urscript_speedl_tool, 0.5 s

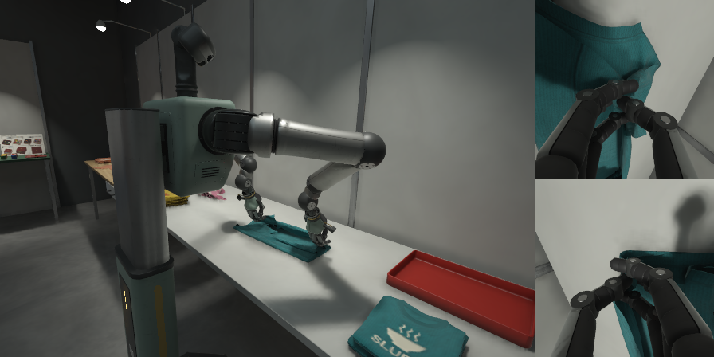R 244 495 1016, 37 86 34, -64 51 -58, 0, tips 0 1 141, 23 -8 141, 0 15 148, -23 -8 142. L -32 469 1217, 32 87 38, 55 -50 67, 0, tips 0 -1 141, 23 7 141, 0 -16 149, -23 8 142. Base. Camera 533, 0 22 98, 100 -1 0

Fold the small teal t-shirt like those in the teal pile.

speedl(in_tool([-0.002, 0.010, -0.002, 0.05, -0.01, 0.00]), a=5) # right
rq_move(255) # right
set_thumb([0.000, 0.000, 0.000]) # right
set_index([0.000, 0.000, 0.000]) # right
set_middle([0.000, 0.000, 0.000]) # right
set_ring([0.000, -0.002, 0.000]) # right
speedl(in_tool([0.001, -0.039, 0.020, -0.06, 0.02, -0.04]), a=5) # left
rq_move(255) # left
set_thumb([0.000, 0.000, 0.000]) # left
set_index([0.000, 0.000, 0.000]) # left
set_middle([0.000, 0.000, 0.000]) # left
set_ring([0.000, 0.000, 0.000]) # left
set_base([0.000, 0.000, 0.000])
